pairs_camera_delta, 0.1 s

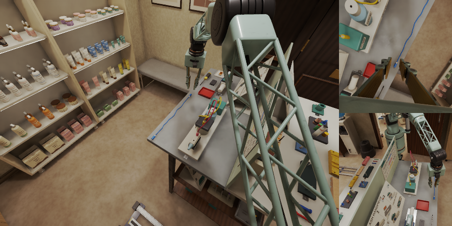R 159 -197 1065, 0 67 74, -96 -21 19, 32. Base. Camera 808, 0 -67 -74

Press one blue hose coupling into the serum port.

position x=+6 y=-12 z=+21 rotation rx=+5.5 ry=+7.2 rz=+5.0 | base forward=+0 left=+0 turn_left=+0.0
